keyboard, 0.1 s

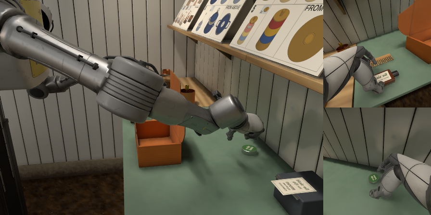R 270 418 859, -5 80 60, 98 -6 17, 44, tips 12 9 134, 16 93 135, 6 47 80, -11 43 71. L -132 445 1234, 13 92 -36, -99 9 -14, 41, tips 13 -11 130, 16 -91 131, 7 -47 81, -11 -43 71. Base. Camera 1304, 0 35 94, 100 1 0

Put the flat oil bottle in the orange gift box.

R> d7 f2 w7 k2 q1 j1 L> w1
